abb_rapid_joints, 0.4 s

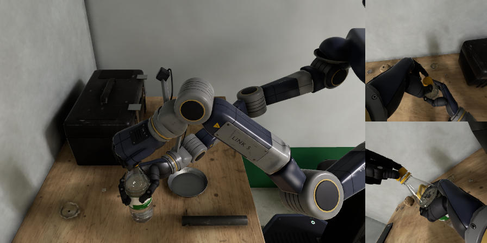R joints -19 75 -75 21 -129 -5 -74, 732 252 111, 20 98 -10, 98 -20 1, 25, tips 16 25 122, 21 70 124, 4 61 123, -12 67 120, -27 80 108. L joints 23 91 -38 46 49 -81 38, 730 223 224, 14 -40 -90, -94 -33 0, 14, tips 15 -27 124, 16 -67 126, 7 -44 71, -9 -40 63, -21 -39 57. Torso joints 478. Camera 617 720 663, -1 -82 -57, -100 1 0
T_ROB_R: MoveAbsJ [-18.9,75.2,-75.1,21.4,-129.4,-4.6,-73.9], vmax, fine, tool0;
T_ROB_R: g_MoveTo 25.1;
T_ROB_R: Set_thumb [15.6,25.4,121.7];
T_ROB_R: Set_index [21.1,69.6,123.7];
T_ROB_R: Set_middle [4.3,61.5,123.3];
T_ROB_R: Set_ring [-11.9,66.8,120.2];
T_ROB_R: Set_little [-26.8,80.4,108.5];
T_ROB_L: MoveAbsJ [22.6,90.7,-38.3,45.8,49.1,-81.0,37.8], vmax, fine, tool0;
T_ROB_L: g_MoveTo 13.6;
T_ROB_L: Set_thumb [15.1,-26.7,124.2];
T_ROB_L: Set_index [15.9,-67.0,125.7];
T_ROB_L: Set_middle [6.6,-43.7,71.1];
T_ROB_L: Set_ring [-9.5,-40.5,62.6];
T_ROB_L: Set_little [-21.1,-39.1,56.6];
Set_torso [478.0];

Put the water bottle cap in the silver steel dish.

T_ROB_R: MoveAbsJ [-18.7,75.3,-75.1,21.9,-129.3,-4.0,-73.7], vmax, fine, tool0;
T_ROB_R: g_MoveTo 10.4;
T_ROB_R: Set_thumb [20.3,58.1,110.8];
T_ROB_R: Set_index [20.2,49.9,119.3];
T_ROB_R: Set_middle [4.3,58.6,122.0];
T_ROB_R: Set_ring [-11.5,60.7,118.2];
T_ROB_R: Set_little [-27.0,78.6,108.8];
T_ROB_L: MoveAbsJ [19.9,91.6,-46.7,52.2,35.0,-87.8,69.8], vmax, fine, tool0;
T_ROB_L: g_MoveTo 0.5;
T_ROB_L: Set_thumb [15.9,-33.6,122.1];
T_ROB_L: Set_index [15.6,-57.1,122.7];
T_ROB_L: Set_middle [6.7,-43.8,66.1];
T_ROB_L: Set_ring [-10.5,-40.5,58.7];
T_ROB_L: Set_little [-20.8,-39.4,53.8];
Set_torso [477.2];
